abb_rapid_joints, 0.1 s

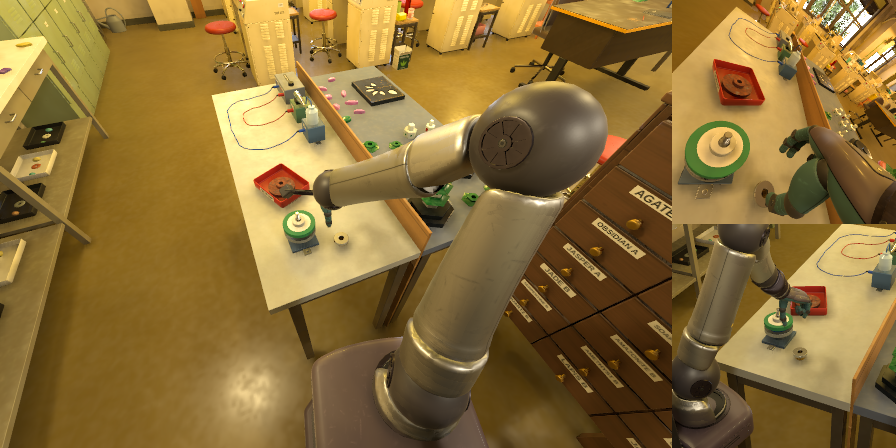R joints 23 25 47 117 -80 34 93, 516 93 142, 0 0 -100, 98 -19 0, 59, tips 15 10 124, 23 83 125, 7 84 125, -10 40 66, -22 39 59. Torso joints 614. Camera 16 144 733, 61 -8 -79, -13 -99 0
MoveAbsJ [23.5,25.3,46.8,117.5,-80.4,33.6,92.5], vmax, fine, tool0;
g_MoveTo 58.9;
Set_thumb [14.6,9.8,124.4];
Set_index [23.4,83.4,125.2];
Set_middle [6.5,83.9,125.2];
Set_ring [-9.9,40.2,65.8];
Set_little [-21.6,38.8,59.4];
Set_torso [614.4];

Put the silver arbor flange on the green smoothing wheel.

MoveAbsJ [22.1,29.8,40.2,121.7,-97.5,30.9,108.1], vmax, fine, tool0;
g_MoveTo 59.3;
Set_thumb [14.7,9.8,124.4];
Set_index [23.4,83.6,125.2];
Set_middle [6.6,83.7,125.1];
Set_ring [-10.0,40.4,65.5];
Set_little [-20.6,38.9,59.5];
